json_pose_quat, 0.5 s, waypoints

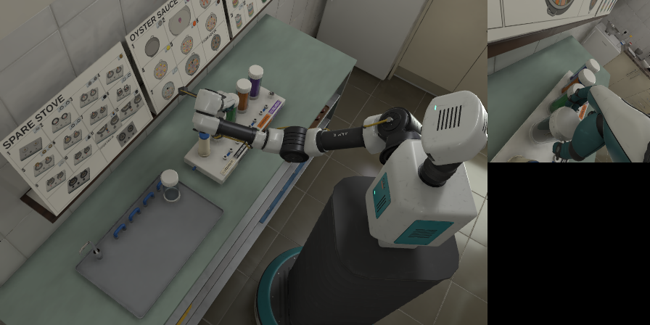R 511 -447 191, 0 0 -100, -40 -92 0, 64, tips 15 7 124, 24 87 125, 6 87 126, -10 40 60, -22 40 54. Base. Camera 491 519 1485, -5 -51 -86, -100 -2 8
{"arm": {"position": [0.511, -0.447, 0.191], "rotation": [0.001, -0.979, 0.204, 0.003], "gripper": 0.064, "thumb": [0.015, 0.007, 0.124], "index": [0.024, 0.087, 0.125], "middle": [0.006, 0.087, 0.126], "ring": [-0.010, 0.040, 0.060], "little": [-0.022, 0.040, 0.054]}, "base": [0.000, 0.000, 0.000]}

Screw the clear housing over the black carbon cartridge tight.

{"arm": {"rotation": [0.002, -0.988, -0.152, 0.003], "gripper": 0.063, "thumb": [0.015, 0.008, 0.124], "index": [0.024, 0.086, 0.125], "middle": [0.006, 0.086, 0.126], "ring": [-0.010, 0.041, 0.065], "little": [-0.022, 0.040, 0.058]}}
